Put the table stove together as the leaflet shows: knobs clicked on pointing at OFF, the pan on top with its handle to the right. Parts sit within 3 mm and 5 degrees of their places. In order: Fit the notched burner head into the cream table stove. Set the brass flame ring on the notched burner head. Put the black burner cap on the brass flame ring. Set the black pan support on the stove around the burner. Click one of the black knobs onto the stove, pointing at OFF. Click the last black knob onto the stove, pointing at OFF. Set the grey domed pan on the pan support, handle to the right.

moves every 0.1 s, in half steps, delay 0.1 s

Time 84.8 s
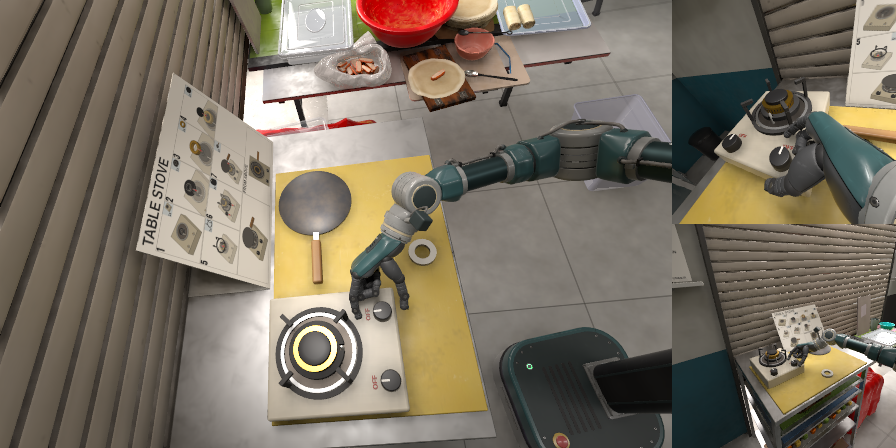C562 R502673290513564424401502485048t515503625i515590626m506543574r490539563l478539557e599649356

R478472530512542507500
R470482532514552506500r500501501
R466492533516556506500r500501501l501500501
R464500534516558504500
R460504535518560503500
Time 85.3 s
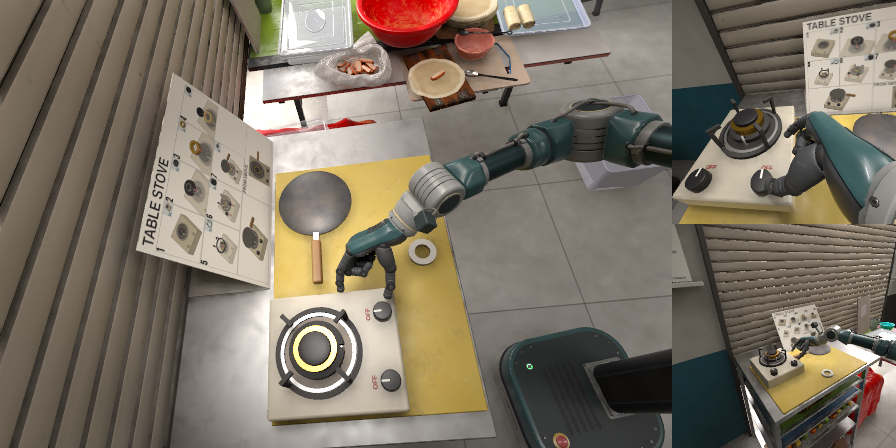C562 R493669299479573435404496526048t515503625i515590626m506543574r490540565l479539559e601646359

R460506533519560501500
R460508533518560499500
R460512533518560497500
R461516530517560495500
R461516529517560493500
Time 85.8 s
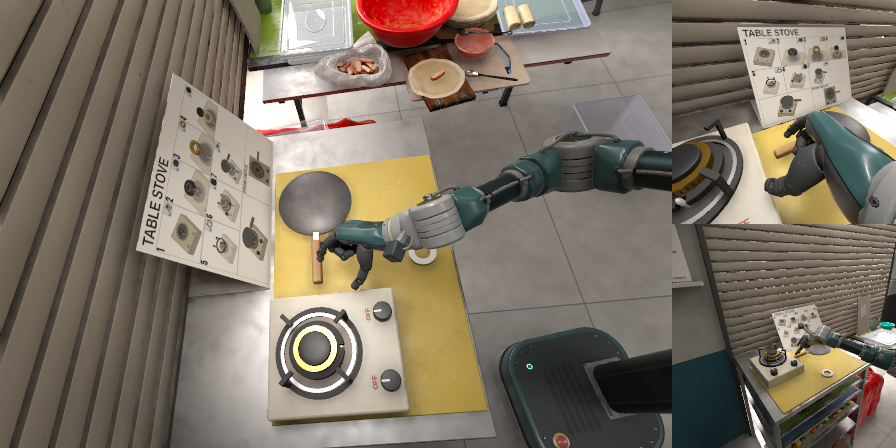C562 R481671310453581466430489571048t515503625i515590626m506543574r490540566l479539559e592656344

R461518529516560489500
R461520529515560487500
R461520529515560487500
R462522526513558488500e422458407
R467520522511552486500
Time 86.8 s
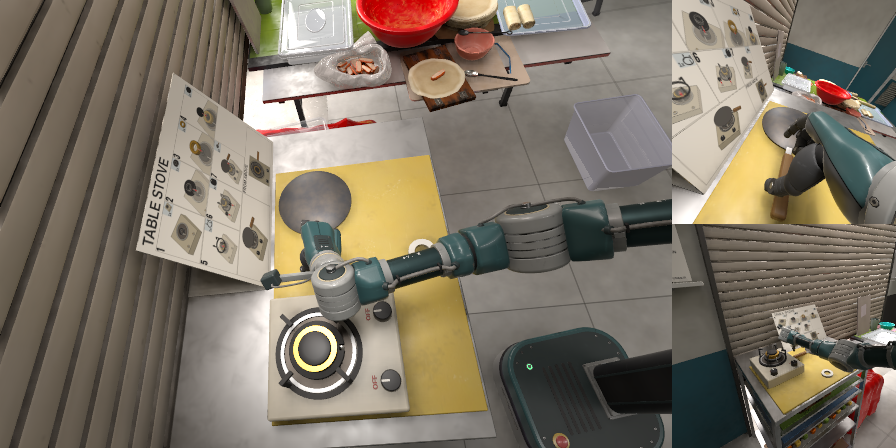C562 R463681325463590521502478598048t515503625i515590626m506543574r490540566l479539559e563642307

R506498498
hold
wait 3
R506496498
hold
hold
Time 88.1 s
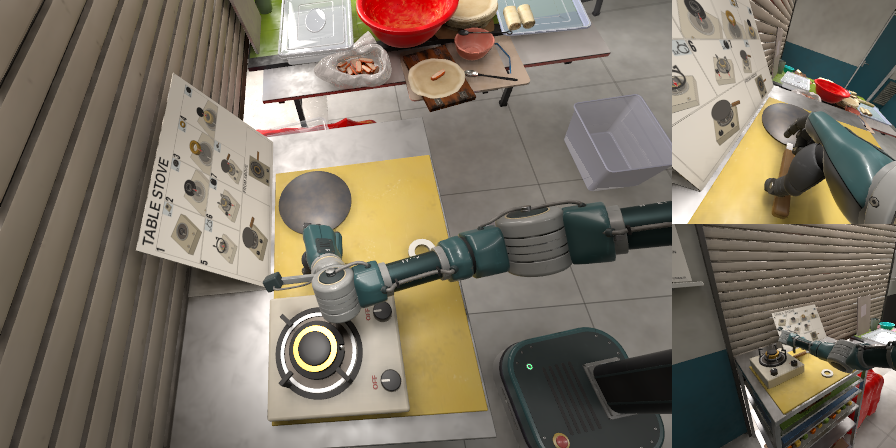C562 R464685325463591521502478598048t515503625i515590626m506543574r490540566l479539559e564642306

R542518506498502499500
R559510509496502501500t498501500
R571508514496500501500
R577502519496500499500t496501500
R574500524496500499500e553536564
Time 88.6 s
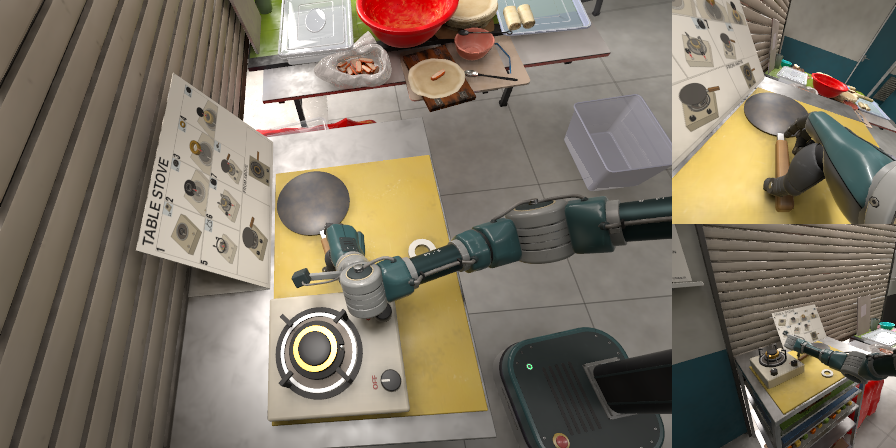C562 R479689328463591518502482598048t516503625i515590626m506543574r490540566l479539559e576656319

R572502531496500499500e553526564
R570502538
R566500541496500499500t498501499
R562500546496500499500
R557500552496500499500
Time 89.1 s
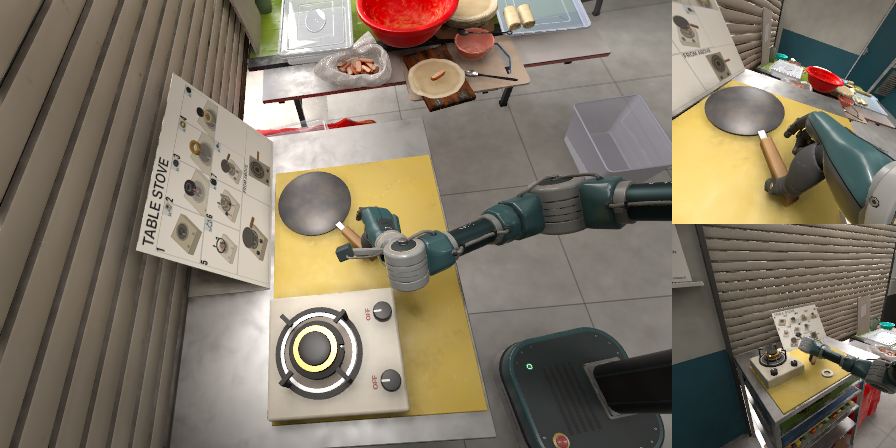C562 R495689336463592515502485599048t515503624i515590626m506543574r490540566l479539559e587661332

R553500557496500499500
R548500561496500499500t499502500e548492556
R542500565496500501500e546488555
R537500566496500501500e544486549
R531500568496500499500t500503501e540484544
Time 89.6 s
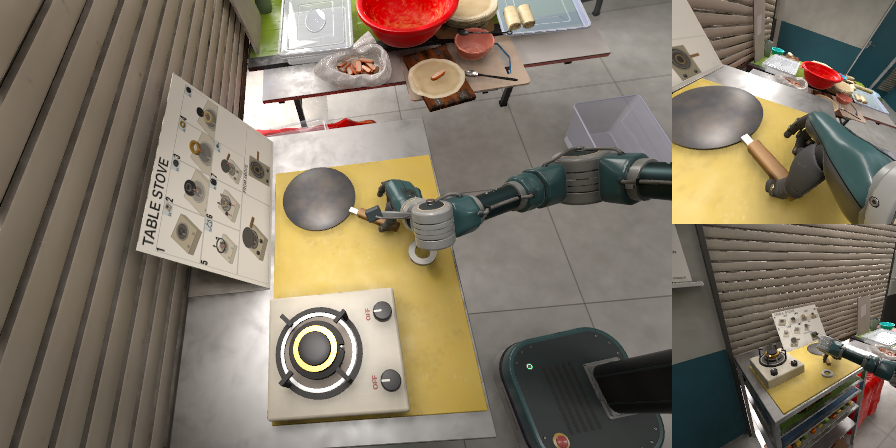C562 R508690354463592510502490599049t514503624i515590626m506543574r490540566l479539559e604660349

R526500572496500499500e535480540
R519500571496500499500e532480536
R514498567496500501500
R507490550497502503500
R498484530497504505500
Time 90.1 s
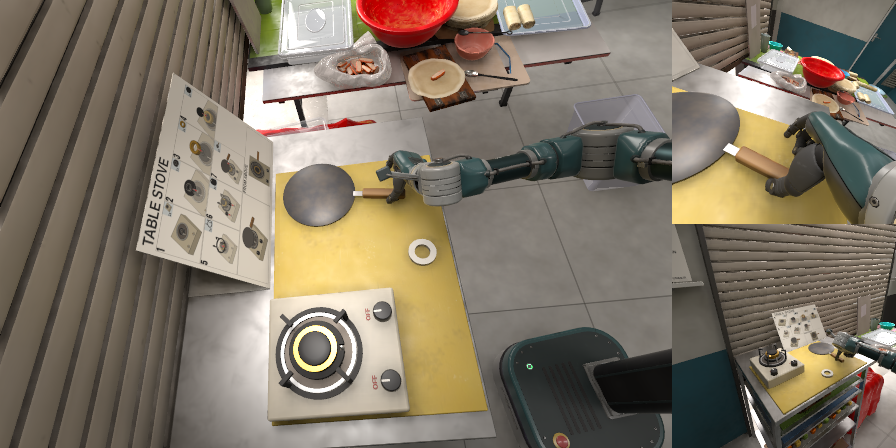C562 R512690370463593507502494600048t514504624i515590626m506543574r490540566l479539559e611656356

R487482504497506511500t501503500
R475482485495508518500
R465484473492512523500
R462486472493512525500t501499500
R477492480496508516500t500498500
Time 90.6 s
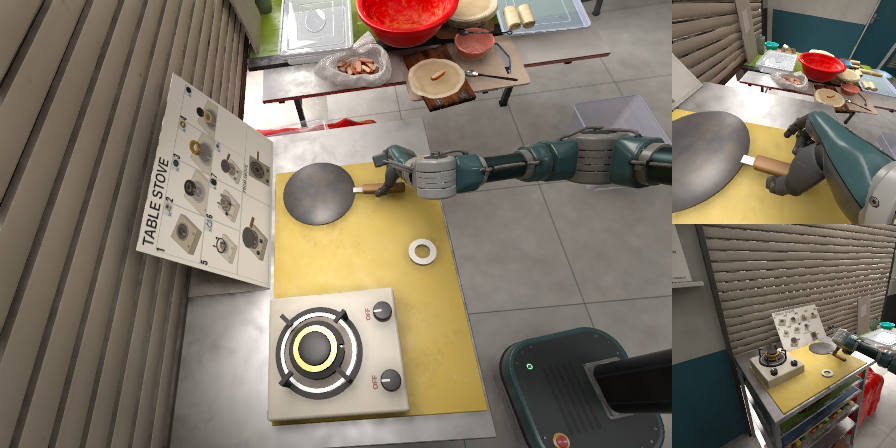C562 R505686369451587505510500599045t515506624i515590626m506543574r490540566l479539559e608657354

R493496492
Rt500498500
hold
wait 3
R502498499501500502500
hold
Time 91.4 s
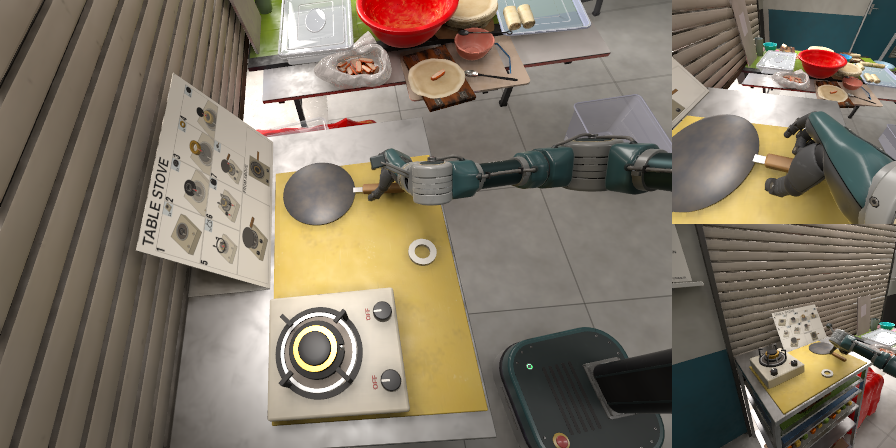C562 R503685368447584506513501599048t515504624i515590626m506543574r490540566l479539559e606659351

hold
R501498498
hold
R496506495t500505500i500496500
R488516489t500511500i500490500
R483526486t500511500i500489500
R485530492t500510500i500489500e491504490
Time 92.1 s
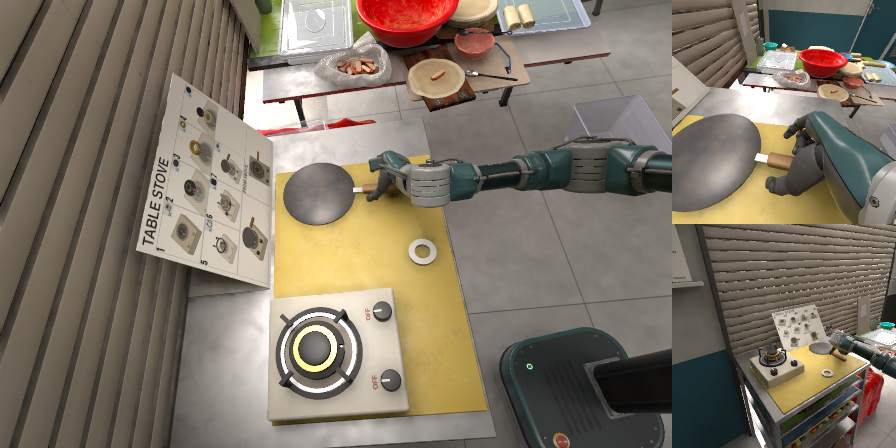C562 R501687367446584506513501599041t515508625i515586626m506543574r490540566l479539559e605660350

R493524498t500501500i500497500
R499512498t501508499i501491499m500500499r500500499l500500499
Rt501521496i502478495m500500497r500500497l500500498
Rt503535490i504466489l500500497
R501504498t503531490i504471489m500500497r500500497
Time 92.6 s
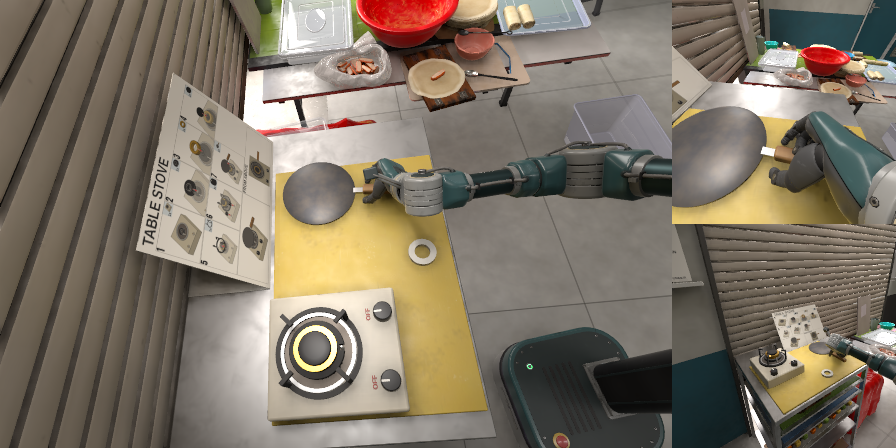C562 R499691366446584506513501599018t516523624i516569624m506543573r490540565l479539558e603660348

Rt499489502i499510502m500500502r500500502l500500502
Rt499489503i498510503m500500504r500500504l500500504
Rt500505499i499494499m500500502r500500502l500500502
Rt502525492i502475491m500500497r500501498l500501498
Rt504537485i506464484m500500497r500500497l501500497
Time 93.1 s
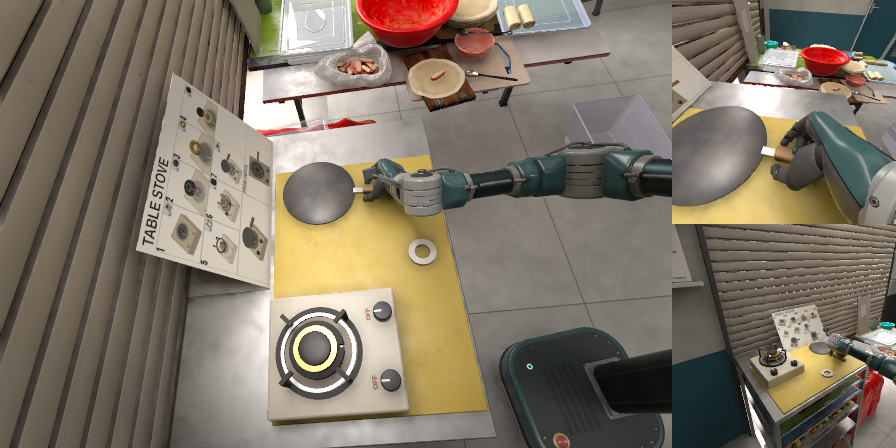C562 R499691366447584506513501599016t515525624i516569625m506543574r490540566l479539559e603660348

R501504498499498502500t503530487i505470486m500500497r500500497l501500497
Rm500500497r500500497l501500498
Rl500500498
Rm500500497r500500497l500500498
Rt503530487m500500497l500500498
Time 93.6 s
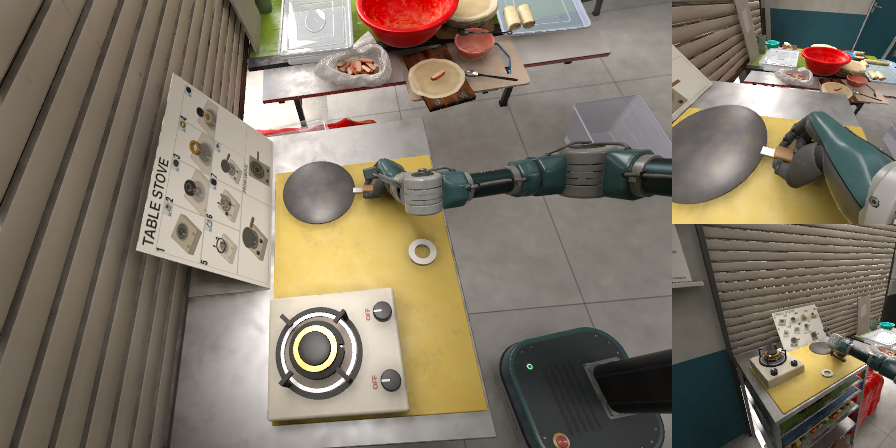C562 R499691366446584506512501599006t516532623i517562624m506543568r491540561l479540555e604660349

R501502498m500500497r499500497l500501498
hold
Rm500501498r500501498l500501498
R501496498502500501500
R501486498504500505500
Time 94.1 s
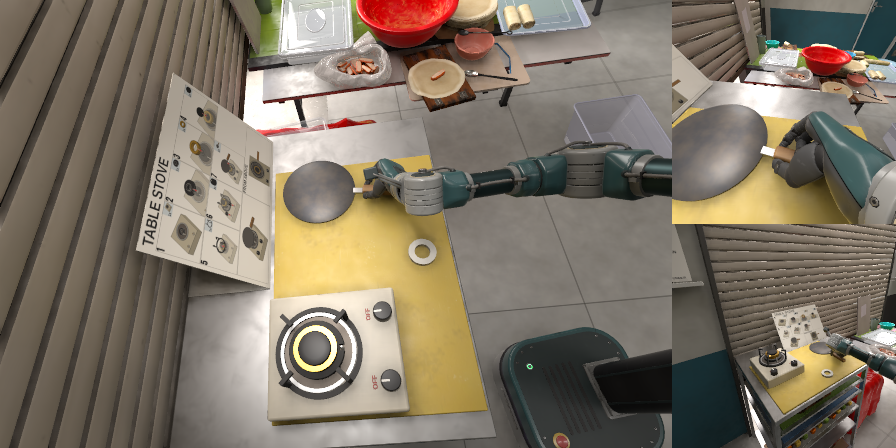C562 R499691366446584506512501599006t516532623i517562624m506544564r490541558l479541552e604660349

R501476498504500507500m500501499r500501499l500501499
R504466499505500509500
R504462499505500509500
R504464499505502509500t503531486r499501499
R503470497
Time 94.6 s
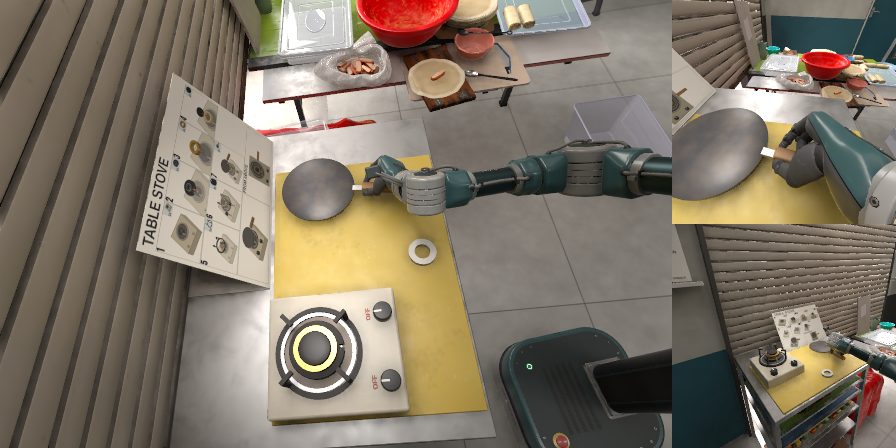C562 R499686366444582508512498599007t516531623i517562624m506545563r490542556l479542550e604660350

R503482497502500506500
hold
R504496499502500506500
hold
R501494498500500506500
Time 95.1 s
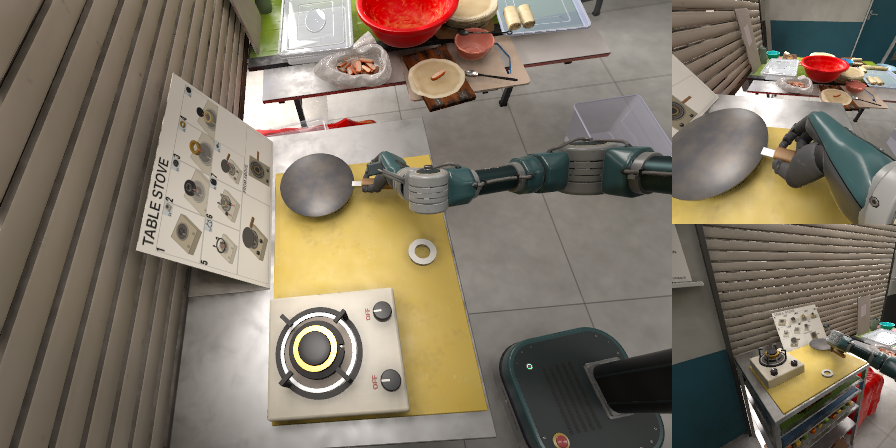C562 R499683366442581510513497599007t516531623i517562624m506545563r490542556l479542550e605660350

R502482493
R505462488
R506444479502496506500e495484510
R506434471501488504500
R506434465501474504500
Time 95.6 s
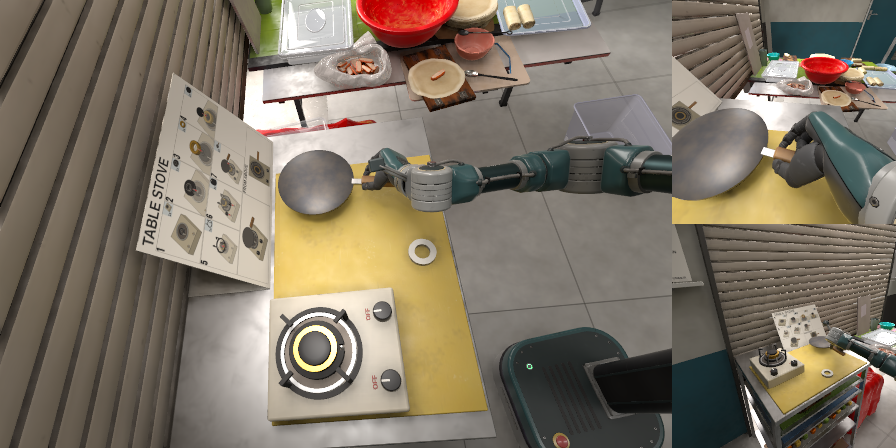C562 R499677364441580509512497599007t516531623i517562624m506545563r490542556l479542550e604658351

R504436463501462504500t504532485i504472487r500501500
R499442463501452504500
R495446462501446504500
R489454457501442504500
R483460451501442504500e509466531
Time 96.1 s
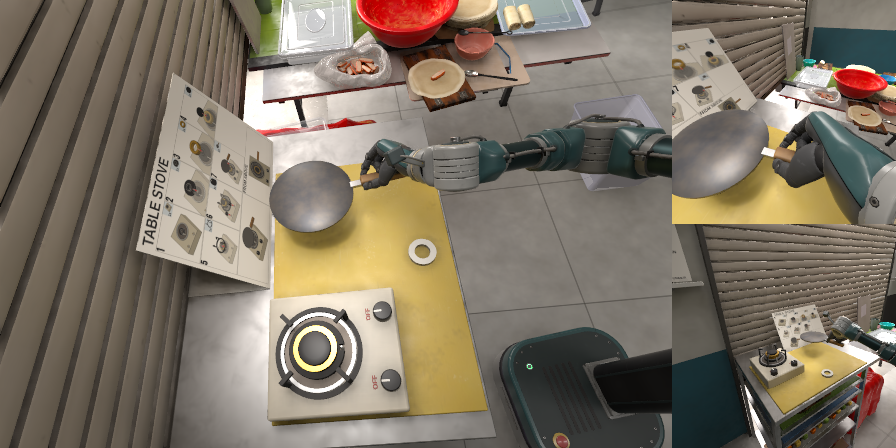C562 R498662352443581486471496596007t516532623i515563624m506545563r490543556l479542550e609650360

R476466447501442504500
R471468444499442504500
R465472439499442502500
R461474434499444502500
R458478429499444504500
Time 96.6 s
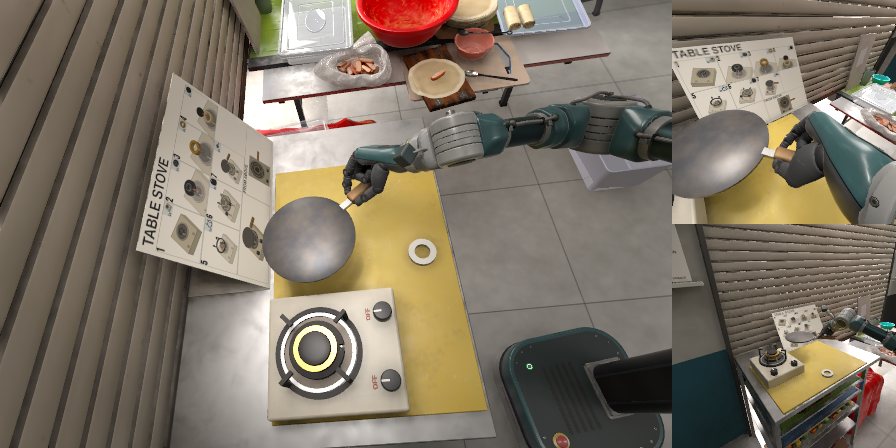C562 R491655337458582461427495568007t516532623i515563624m506545563r490543556l479542550e604643363

R455482426499446504500
R454486424499448502500
R456488421499452502500
R457490421497454503500
R459494420496456501500
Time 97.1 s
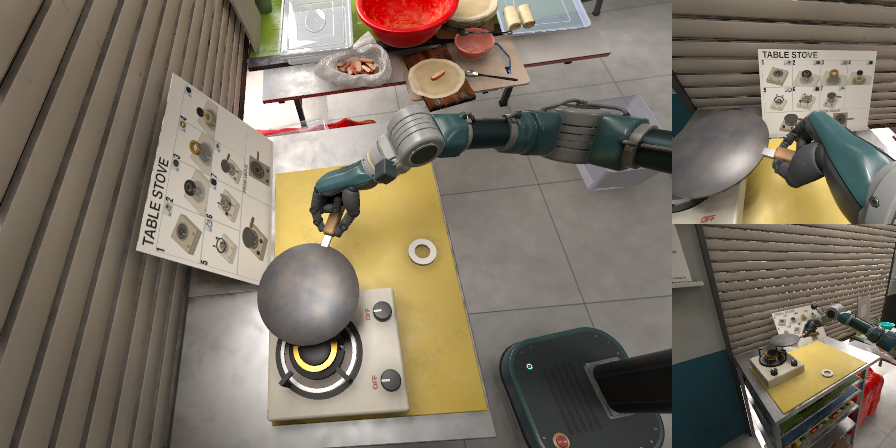C562 R480652319478583448405494531007t516532623i515563624m506545563r490543556l479542550e591642355

R462498424498460501500
R466500429499464502500
R479500450497474503500
R493496477
hold
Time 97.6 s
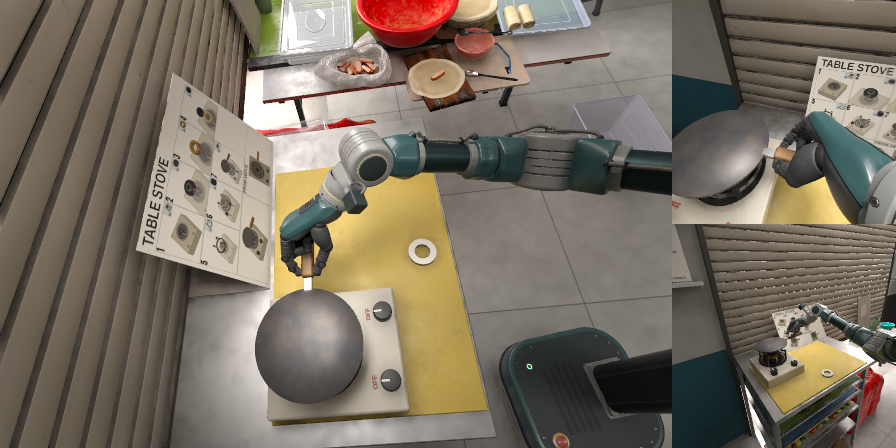C562 R471653301497583444400494496007t516532623i515563624m506545563r490543556l479542550e575639340

hold
R504496499496500499500
R503496497495500497500
hold
hold
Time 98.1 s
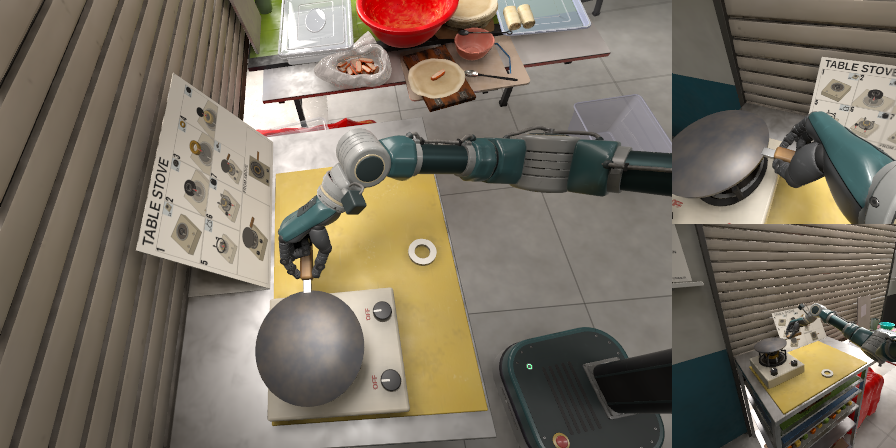C562 R471653301497583444400494496007t516532623i515563624m506545563r490543556l479542550e575639340

R504494499496500499500
hold
hold
R504504501494500502500
R503512503493500504500
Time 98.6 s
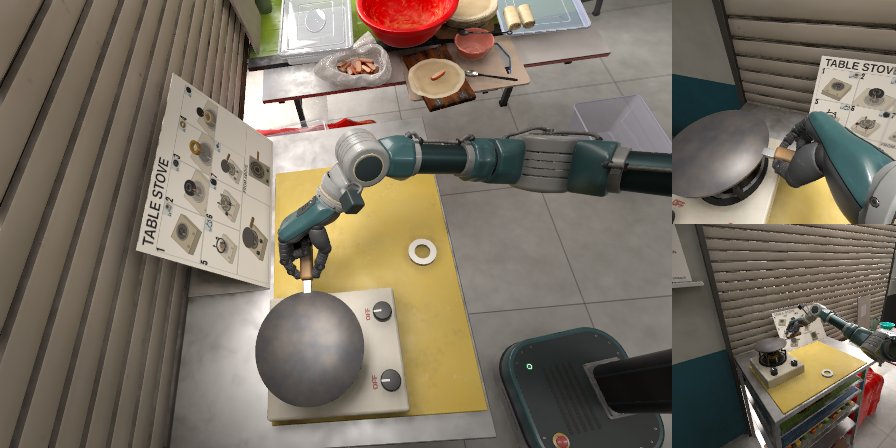C562 R471653301497582443400494497006t516532623i515563624m506545563r490543556l479542550e575639340

R504514505493498504500t503531486
R503510503493498504500
R504512501
R504512499494500502500
R502508499496500501500
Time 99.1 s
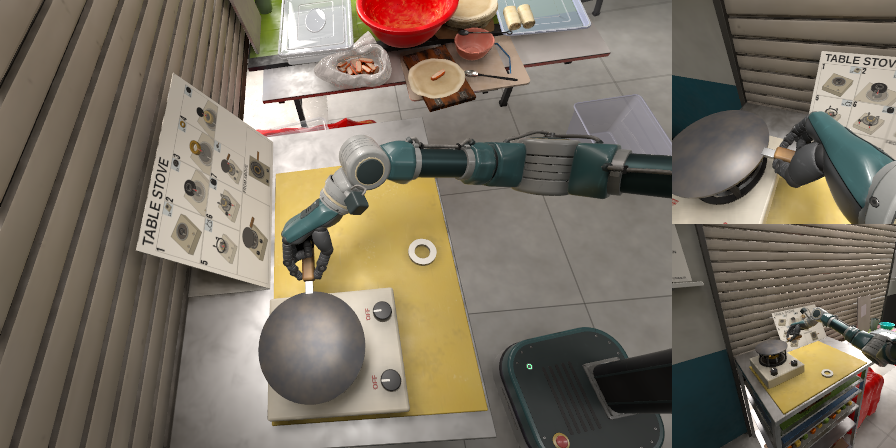C562 R471658302496580441400492496007t516532623i515563624m506545563r490543556l479542550e577642340

R504508499498500501500
R503506497502500499500
R503504497504500501500
hold
hold
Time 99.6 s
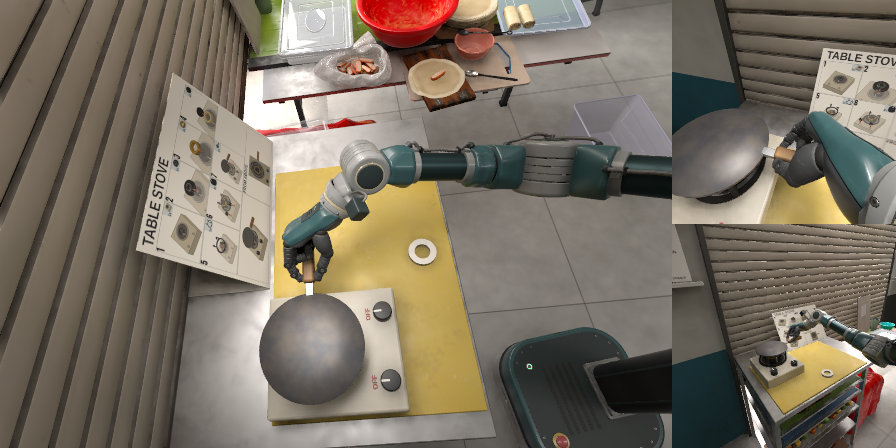C562 R471659302495582443401491495006t516533623i515563624m506545563r490543556l478542550e577642340

R504504499502500499500t501523491i504477491
R504506499t500508498i501492498
R504506499502500499500t500499500i500501500
Rt500499500i500501500
Rt499498500i500501500
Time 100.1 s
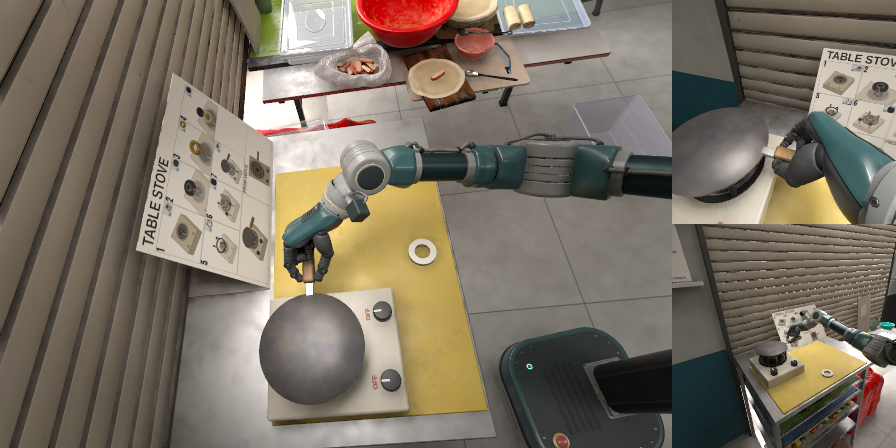C562 R471660302495583444400491495009t517531623i515565625m506545563r490543556l478542550e577642340

Rt499498500i500502500
R503498497t499493500i500506500m500500502r500499501l500499501
R504492499t499487500i500513500m500501504r500500504l500499504
R504480501t500483501i500517501m500500506r500498507l500498508
R505470503t500481501i500519501m500500506r500499504l500498508
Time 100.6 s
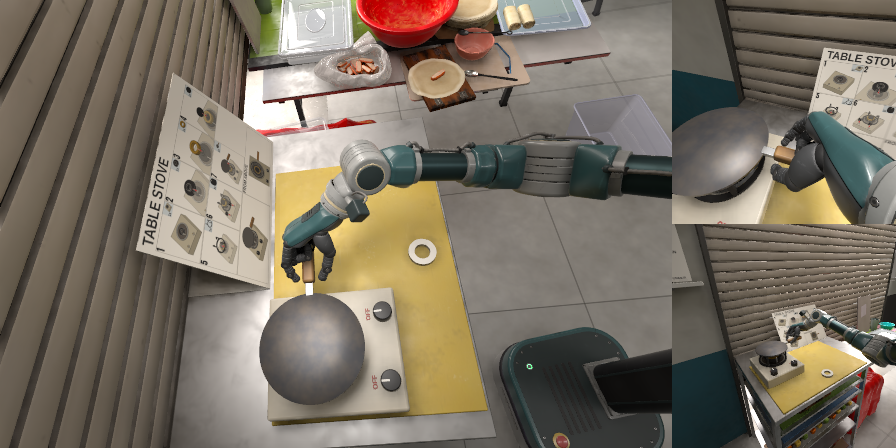C562 R471659302496583444400492495028t515518624i515578625m506545567r490542560l478540554e577642340

R511460507498502501500t500483501i500516500m500499505r500497504l500499503
R523456514494506500500i500509500m500499504r500499503l501500502
R544454529487512498500m500499504r500499503
R564452539480516498500
R581452549476520497500i500499500r500500501
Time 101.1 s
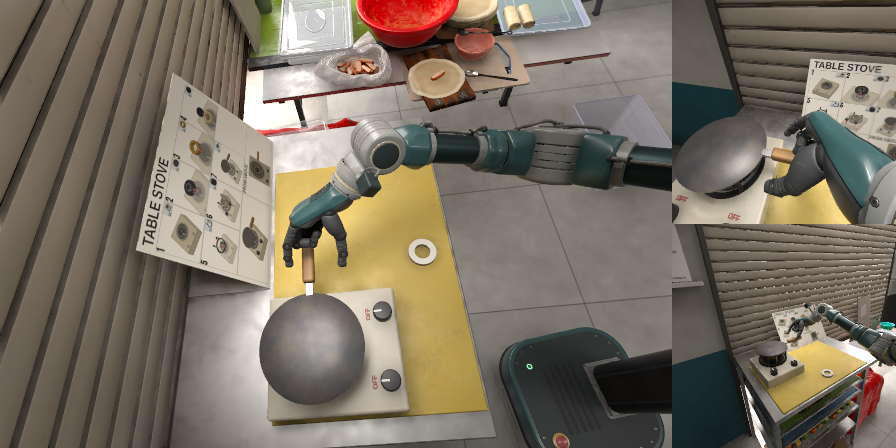C562 R479648308492578438400493504052t515501625i515593626m506544574r490540565l479539559e584642349

R588452551474522497500r500500501
R585456547475522499500
R573464541477518501500
R544478522
R516492506495502497500
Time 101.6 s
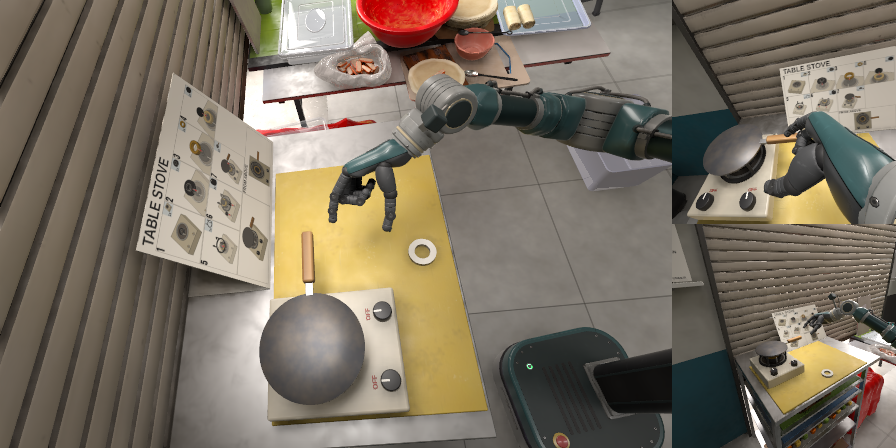C562 R498637319481565427402496522051t515501625i515592626m506544574r490540566l479539559e605642364

hold
hold
hold
hold
hold
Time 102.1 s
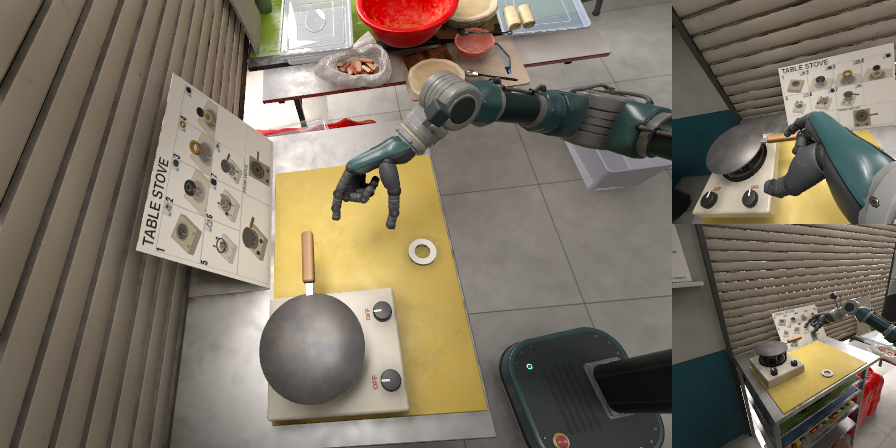C562 R497637318482565426402497521051t515501625i515592626m506544574r490540566l479539559e604642364

hold
hold
hold
hold
hold
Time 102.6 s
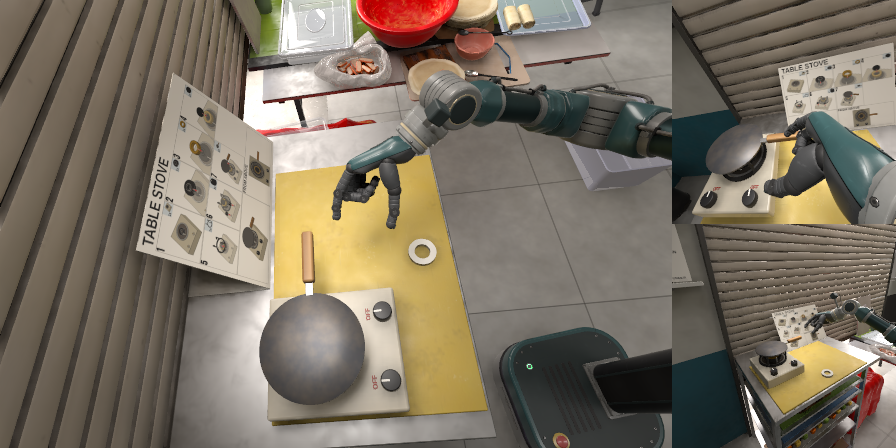C562 R497637318482565426402497521051t515501625i515592626m506544574r490540566l479539559e604642364

hold
hold
hold
hold
hold
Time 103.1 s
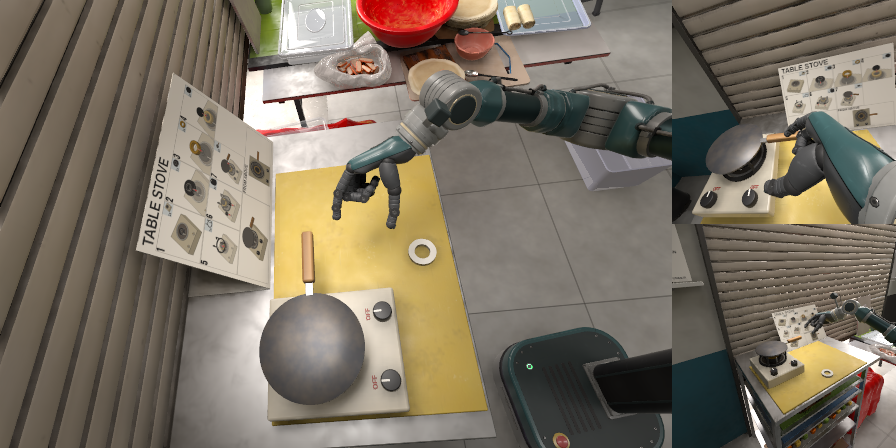C562 R497637318482565426402497521051t515501625i515592626m506544574r490540566l479539559e604642364

done
